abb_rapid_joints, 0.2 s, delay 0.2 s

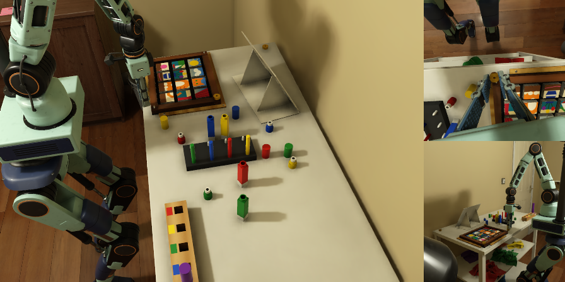R joints 9 20 39 142 -29 25 -137, 292 135 876, -1 1 -100, -21 98 1, 22. Torso joints 356. Base. Camera 385 -901 1730, 8 68 -73, 99 -17 -4
MoveAbsJ [9.2,20.3,38.9,141.7,-29.1,25.5,-137.2], vmax, fine, tool0;
g_MoveTo 22.1;
Set_torso [356.1];
Set_base [0.0,0.0,0.0];

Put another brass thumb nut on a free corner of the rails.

MoveAbsJ [6.9,24.2,35.8,137.3,-32.5,26.6,-135.7], vmax, fine, tool0;
g_MoveTo 8.3;
